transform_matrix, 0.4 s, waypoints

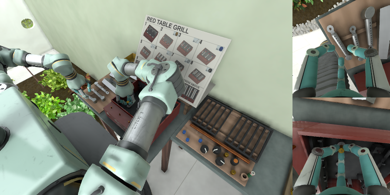R 418 151 54, 0 0 -100, 91 -41 0, 11, tips 0 -13 146, 12 7 146, -11 6 146. L 304 397 54, 12 1 -99, 99 12 12, 38, tips 0 27 147, 23 -13 146, -23 -13 146. Base. Camera 147 -286 676, 44 47 -77, 67 -74 -7
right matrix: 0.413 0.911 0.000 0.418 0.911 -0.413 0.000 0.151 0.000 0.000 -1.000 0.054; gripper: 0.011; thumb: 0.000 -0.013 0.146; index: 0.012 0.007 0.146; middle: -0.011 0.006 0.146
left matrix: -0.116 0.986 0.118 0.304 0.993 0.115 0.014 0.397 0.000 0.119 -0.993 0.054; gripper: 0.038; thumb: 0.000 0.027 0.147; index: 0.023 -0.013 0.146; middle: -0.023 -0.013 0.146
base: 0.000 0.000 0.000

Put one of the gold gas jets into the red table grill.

right matrix: 0.413 0.911 0.001 0.419 0.911 -0.413 0.000 0.150 0.000 0.001 -1.000 0.055; gripper: 0.000; thumb: 0.000 -0.002 0.140; index: -0.003 -0.003 0.137; middle: 0.003 -0.001 0.137
left matrix: -0.116 0.986 0.118 0.304 0.993 0.115 0.014 0.397 0.001 0.118 -0.993 0.054; thumb: 0.000 0.027 0.146; index: 0.023 -0.014 0.146; middle: -0.023 -0.014 0.146
